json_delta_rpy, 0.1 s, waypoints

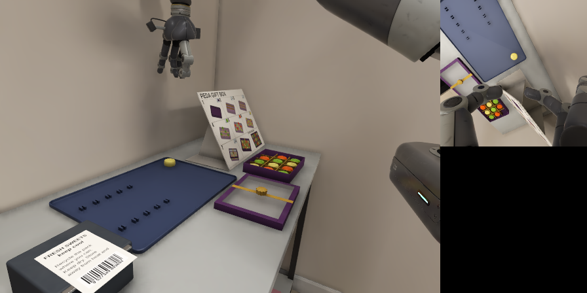R 740 -266 1135, 2 -2 -100, 74 -67 3, 39, tips 0 -32 158, 30 125 157, 0 30 160, -30 124 157. Base. Camera 328 464 1156, 32 -90 -29, -94 -35 6

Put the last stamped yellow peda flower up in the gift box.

{"arm": {"position": {"x": 15.3, "y": 3.7, "z": -26.4}, "rotation": {"roll": 0.3, "pitch": 0.0, "yaw": -2.9}, "thumb": {"thumb_x": 0.0, "thumb_y": -0.8, "thumb_z": 0.1}, "index": {"index_x": 0.0, "index_y": -0.6, "index_z": 0.3}, "middle": {"middle_x": 0.0, "middle_y": 0.1, "middle_z": -0.1}, "ring": {"ring_x": 0.0, "ring_y": 0.3, "ring_z": 0.2}}, "base": {"forward": 0.3, "left": 0.0, "turn_left": 0.0}}
